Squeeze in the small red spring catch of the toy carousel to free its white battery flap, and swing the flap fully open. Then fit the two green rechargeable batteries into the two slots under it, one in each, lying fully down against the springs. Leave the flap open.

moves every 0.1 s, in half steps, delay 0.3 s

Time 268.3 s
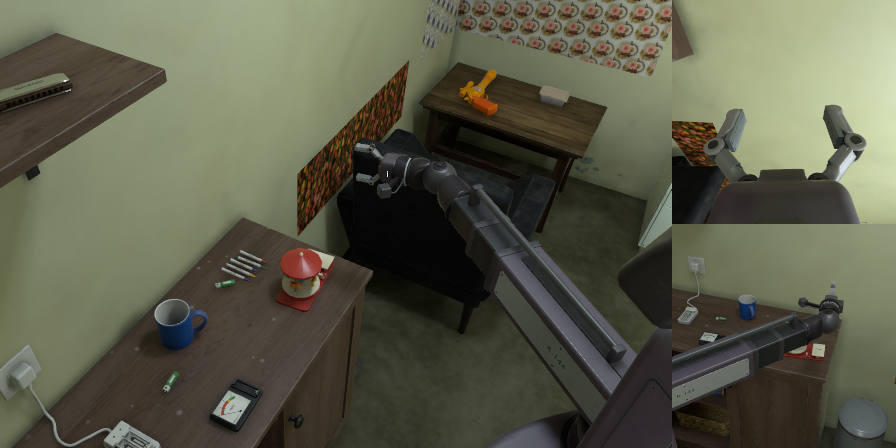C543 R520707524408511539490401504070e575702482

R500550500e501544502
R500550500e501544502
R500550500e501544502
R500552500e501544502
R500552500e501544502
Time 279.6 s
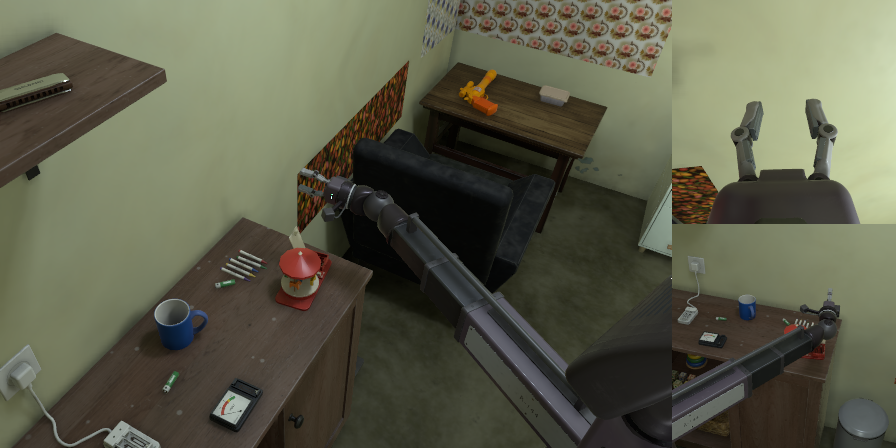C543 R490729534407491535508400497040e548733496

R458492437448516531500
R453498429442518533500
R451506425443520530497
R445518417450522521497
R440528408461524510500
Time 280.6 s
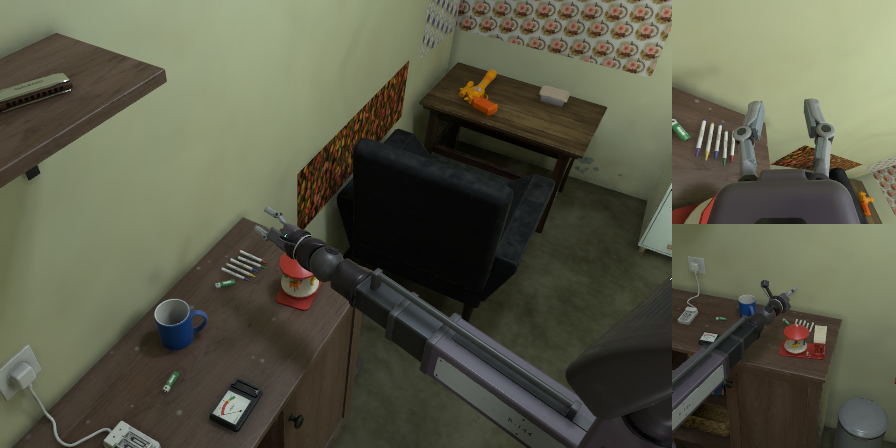C543 R468734499428502569546427550037e524733452

R450550428445528523500
R452554431443530524500
R454556431443532524500
R454558431444534521500
R451560430444538517500
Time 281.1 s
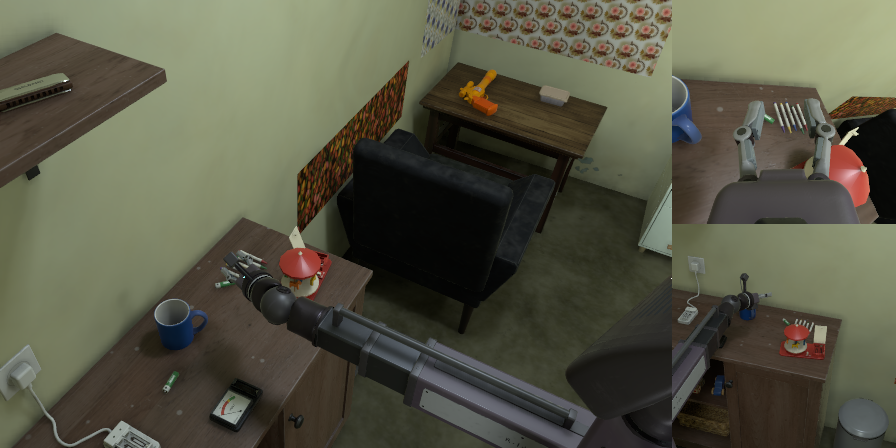C543 R453746476445527579567458561037e504733428

R449562430445542514500
R449560430446544512500
R449558430449546508500
R448554428450550504500
R448550427452552500500
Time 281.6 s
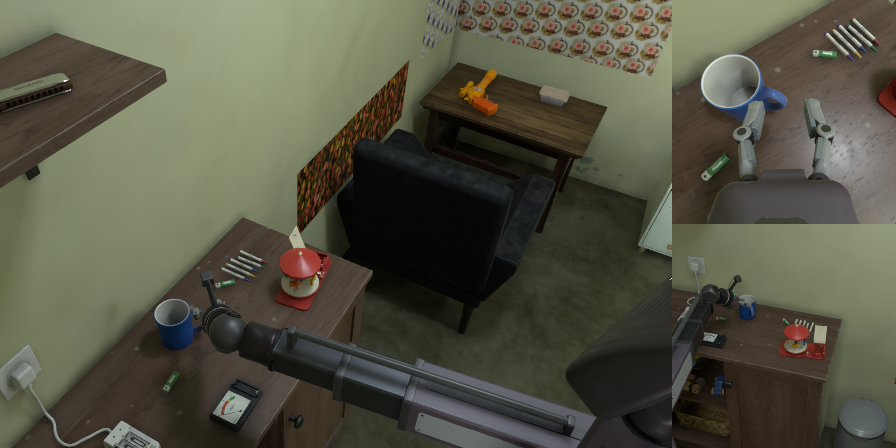C543 R440761456465559573590500543037e483733415

R448546428457554496500
R450538432462552492500
R456528441468548490500
R465516454475536491500
R477508471484524492500
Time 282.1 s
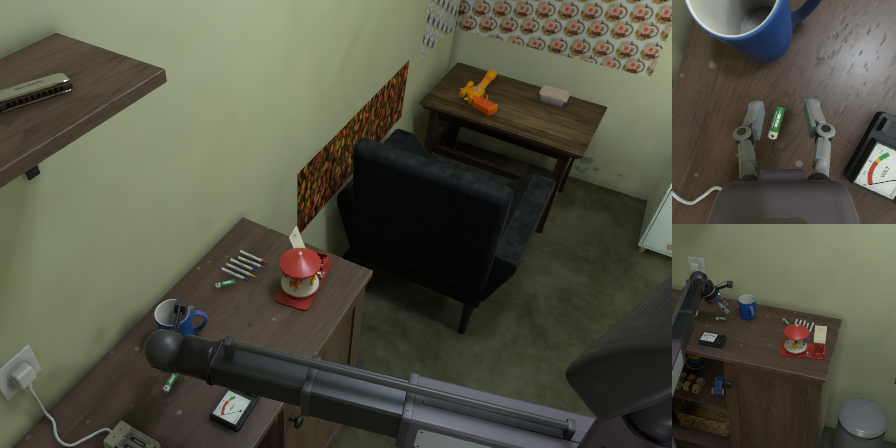C543 R426775437495586551599510494037e455733407

R490504487491512495500
hold
hold
hold
hold
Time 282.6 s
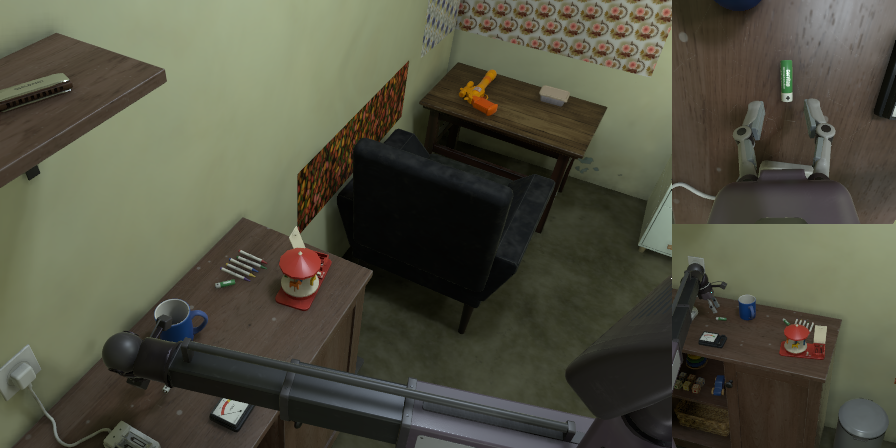C543 R419778427512593536595500469037e438733406

R498510501e500510500
R500526500e500528500
R500542500e501540502
R500548500e501544502
R500544500e500544500
R500532500e500532500
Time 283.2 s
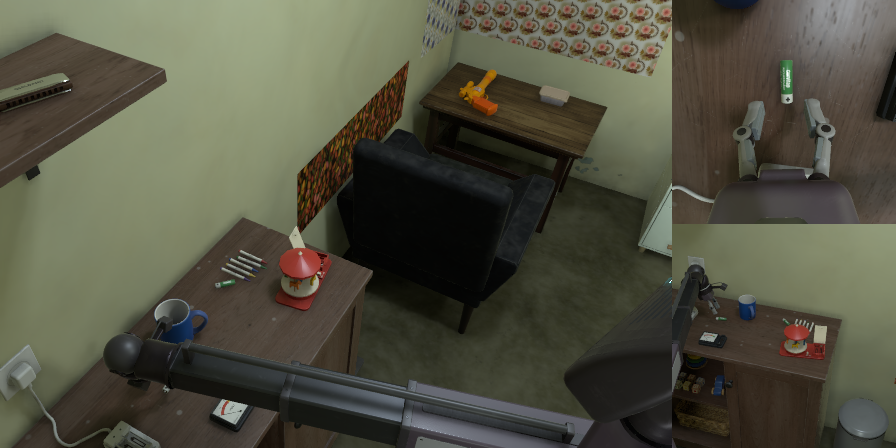C543 R419781427512593536595500469037e438735406

hold
hold
hold
hold
R501500497500506500487
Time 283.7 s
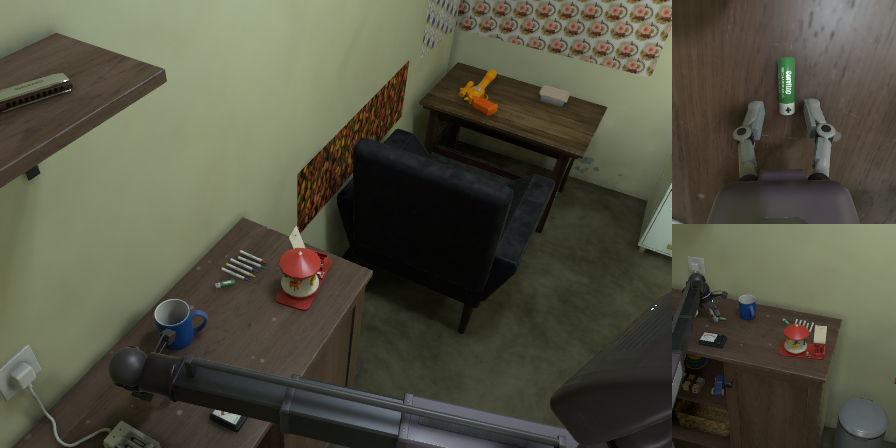C543 R419790427512593536595500469037e438745406

R502500495500508500463
R500500496500506500500
hold
hold
hold
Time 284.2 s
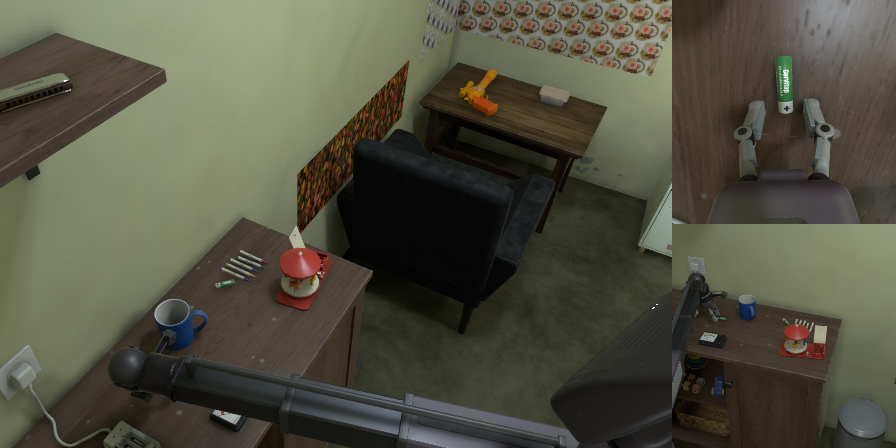C543 R419790427513593535594500466033e437744405

hold
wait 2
R502494499
R502482499e503482501
R500464500e500468500
R500452500e499456498
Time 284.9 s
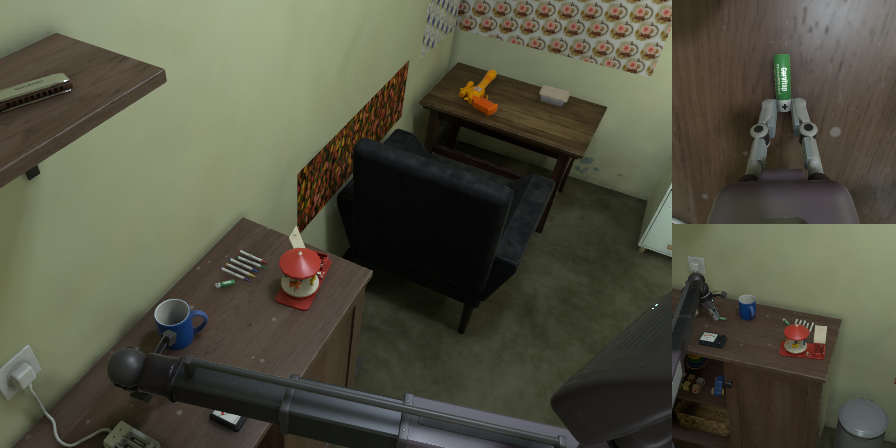C543 R419790427513593535594500465013e437744405

R500444500e499454498
R500446500e499456498
R500454500e501456502
R501466502e502466504
R501486502
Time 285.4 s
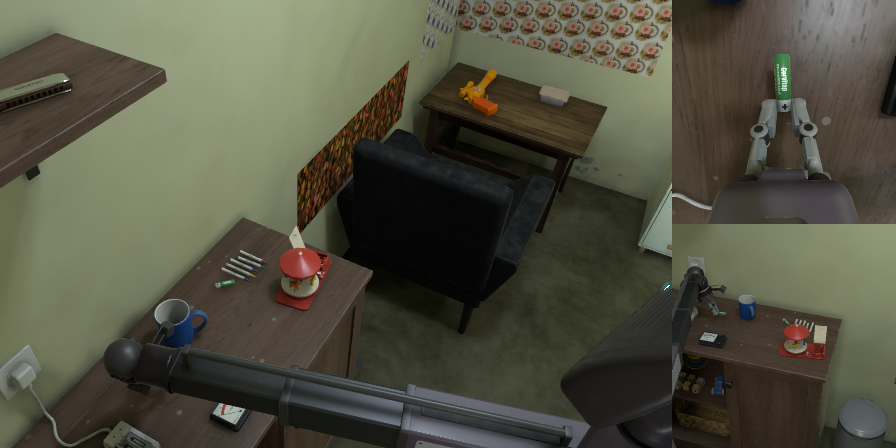C543 R420780426514592536594500465013e437735405

hold
hold
hold
R524502510497494499500
R552504520494486496500
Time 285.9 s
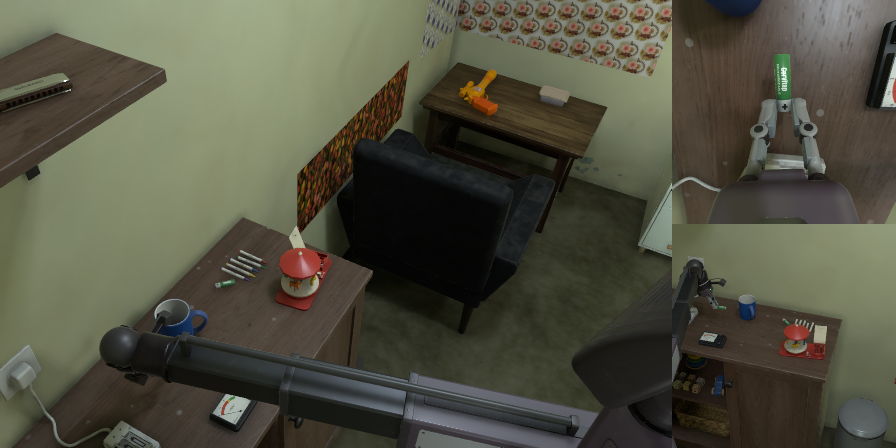C543 R420774427513593535594500465013e437728405

R586504533489476494500
R607504542486470493500
R615504547485468491500
R615504547486468493500
R616506549486468493500
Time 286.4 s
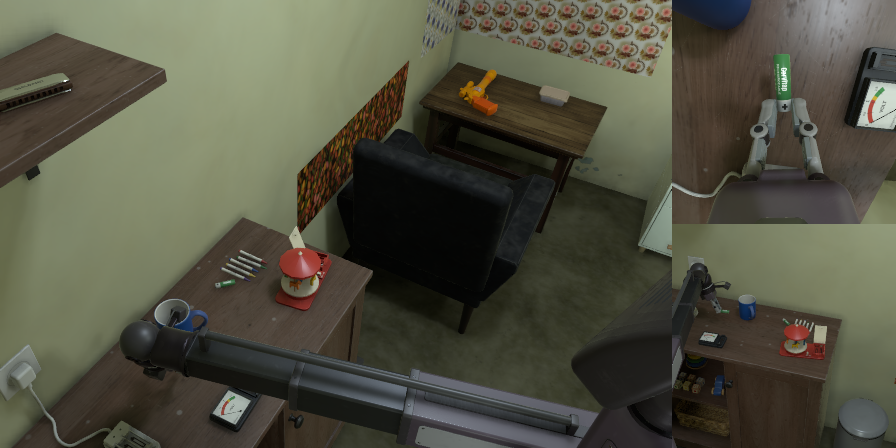C543 R430775431512594532597496475013e448729410

R617504551487470495500
R617504551488470496500
R615504552488470498500
R615502552490472498500
R614502550490474498500
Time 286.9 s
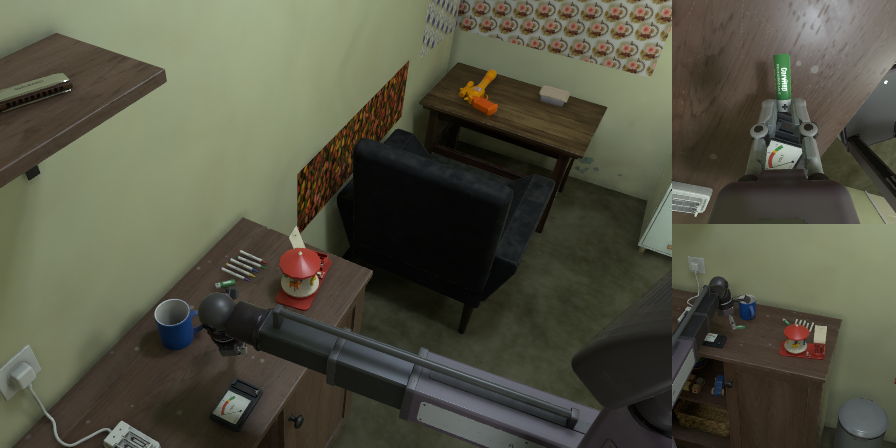C543 R461776444510597523599489505013e479729424

R615502552491474499500
R614502554492474501500
R609502558492476501500
R605502564493476503500
R597502576495476504500
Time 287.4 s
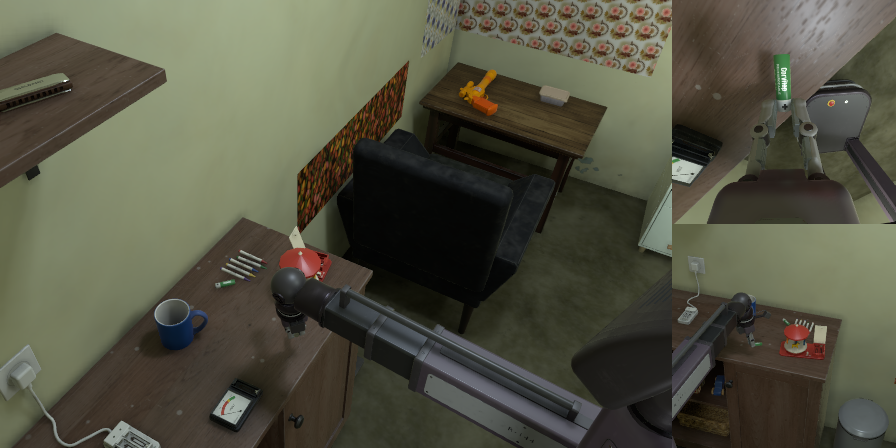C543 R495777460505599515593490534013e516729440

R587500589497478503500
R569500603497478503500
R552500613498474505500
R529500620500470504500
R502500623502466506500
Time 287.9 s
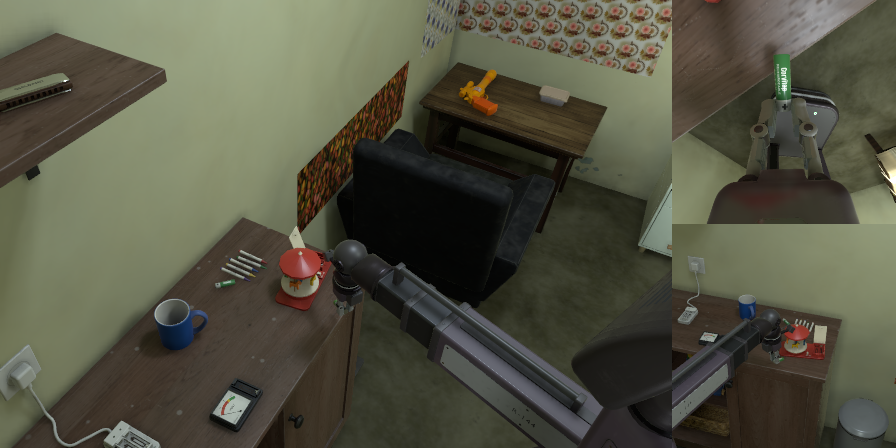C543 R519777478499600510585496553013e537729455

R466500616502460506500
R437498602503454507500
R419498586503452507500
R418498569505454507500
R434498549505464507500
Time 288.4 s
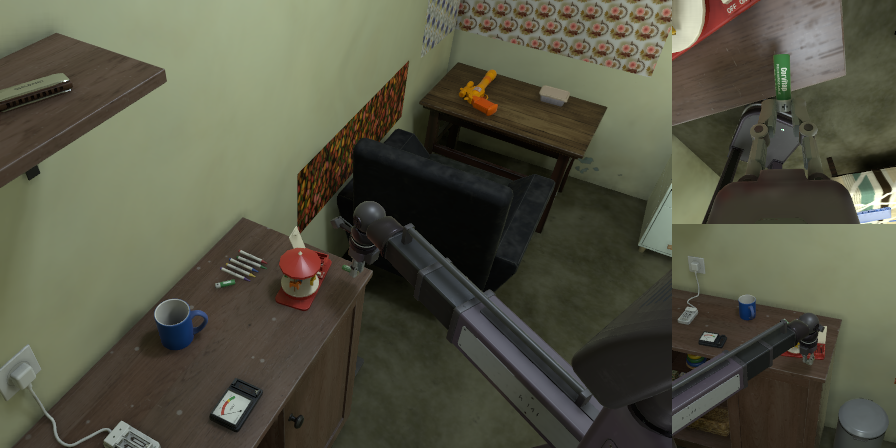C543 R524777509491599508566500575013e542729485

R459498530504476505500
R480498515501488502500
hold
hold
hold
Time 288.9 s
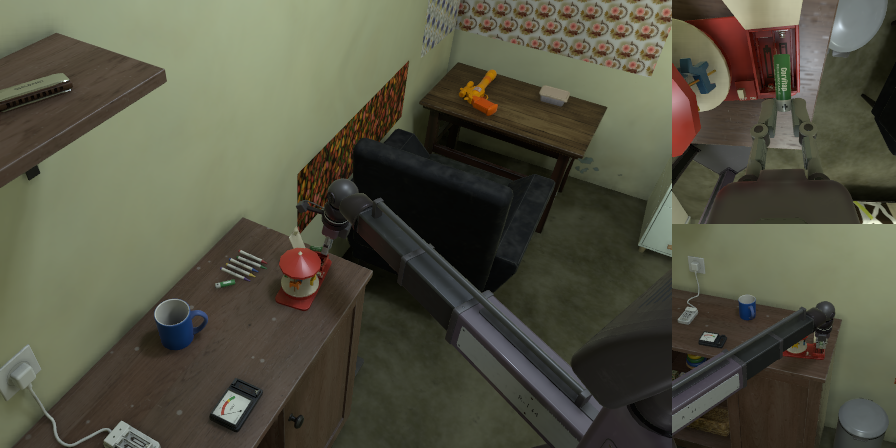C543 R505777526483598506535500594013e528729503

hold
R500502500
R500510500e502510499
R500524500e502524499
R500534500e502534499
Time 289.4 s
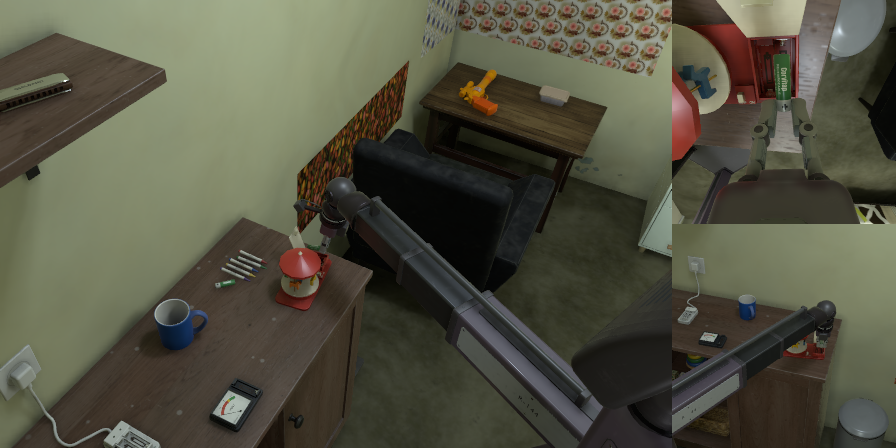C543 R505777526483598506533500594013e528729503

R500532500e502532499
R500518500e502518499
hold
hold
R500498500499500498500
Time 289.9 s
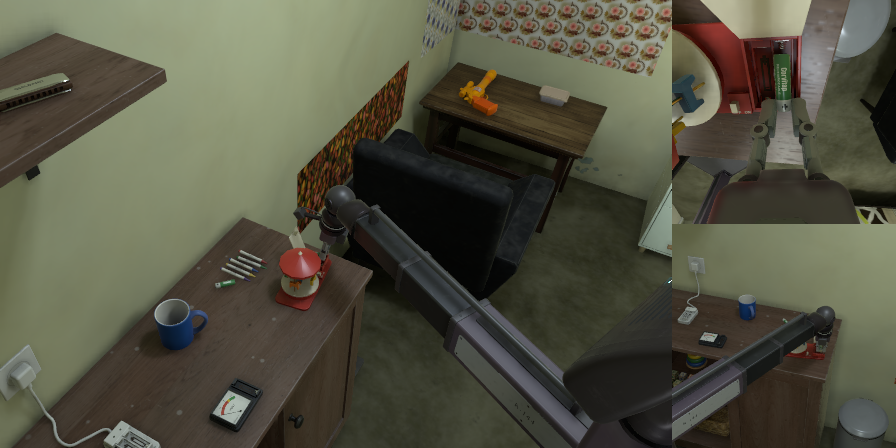C543 R505783526483598506533500594013e527735503

R498500501497502493500
R496502502497502488500
R494504502497500488500
R494502500497500493500
R496500502498500496510
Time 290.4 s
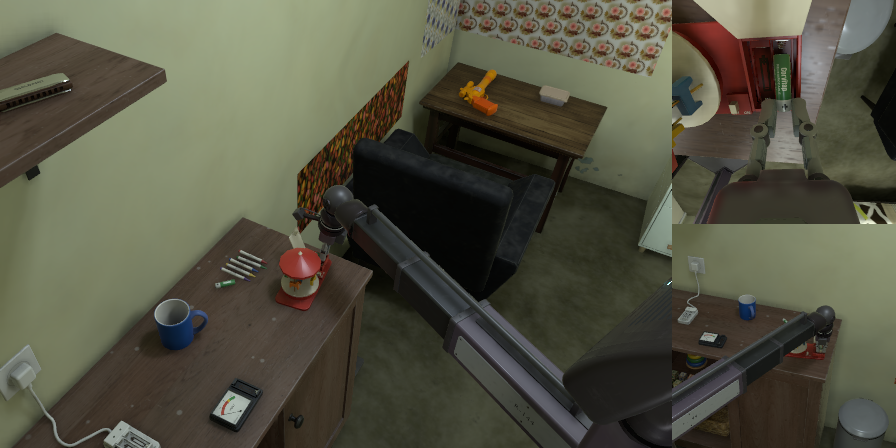C543 R504783526486599505534500594013e526735504

R500500500499500498508
hold
hold
R500498500501500502500
R500498500504500509500
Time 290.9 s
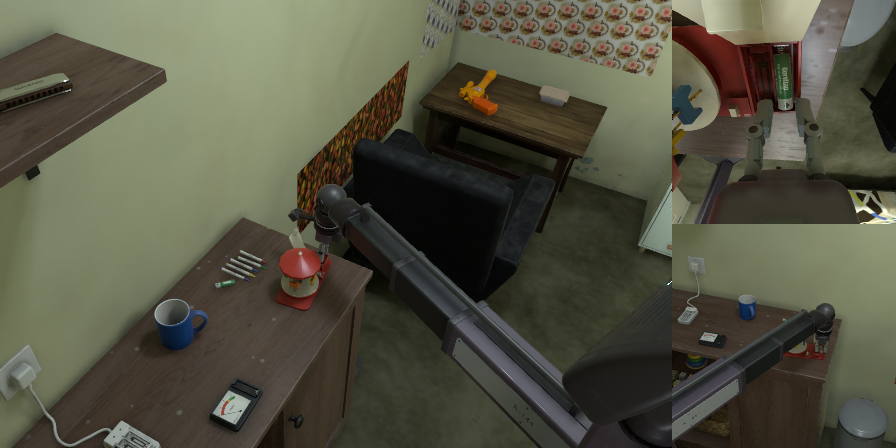C543 R504784527492600503534500594022e523735505

R502496499505500517500
R502492499508500525500
R504488500511500530478
R506484500509498531500
R507480501505498533500
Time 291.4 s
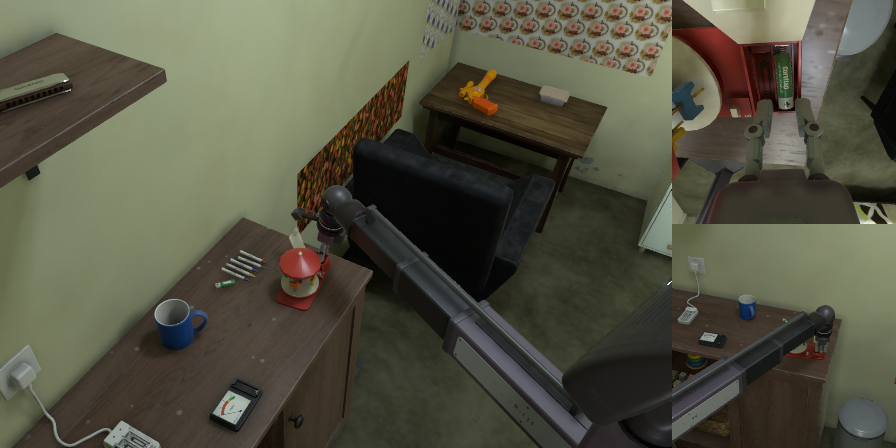C543 R504783526483598506534500594022e526735504

R505476502501496534500
R508474503499496535500
R507472501499498535500
R507468501501500532500
R507464501501500532500
